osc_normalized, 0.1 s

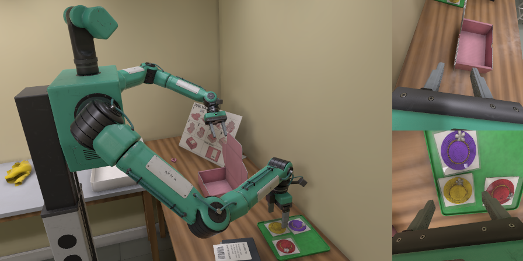R 660 -237 60, 0 -2 -100, 1 -100 2, 89. L 608 255 220, -1 -71 -70, -100 1 0, 50. Base. Camera 145 -1055 807, 23 90 -37, 96 -27 -5

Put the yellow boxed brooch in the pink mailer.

[0.000, -0.004, -0.071, 0.005, -0.001, 0.002, -0.59, 0.000, 0.000, 0.000, 0.000, 0.000, 0.000, 0.09, 0.000, 0.000, 0.000]
